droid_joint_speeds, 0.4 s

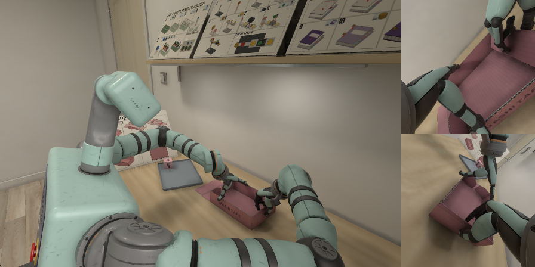R joints 85 50 -59 81 126 -77 -24, 603 -89 797, 0 0 -100, 5 100 0, 10, tips 13 27 103, 13 62 106, 5 36 60. L joints 97 45 -76 107 82 -103 125, 575 50 798, -1 -1 -100, -99 -11 1, 81, tips 13 32 88, 23 -121 81, 4 -132 81. Torso joints 112. Base. Camera 74 -505 1314, 51 79 -32, 84 -55 -2

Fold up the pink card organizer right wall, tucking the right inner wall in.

[0.00, 0.00, 0.00, 0.00, 0.00, 0.00, 0.00, 0.91, 0.000, 0.000, 0.000, 0.000, 0.000, 0.000, 0.000, 0.000, 0.000, 0.00, 0.00, 0.00, 0.00, 0.00, 0.00, 0.00, 0.00, 0.000, 0.000, 0.000, 0.000, 0.000, 0.000, -0.002, -0.007, -0.007, 0.000, 0.000, 0.000, 0.000]
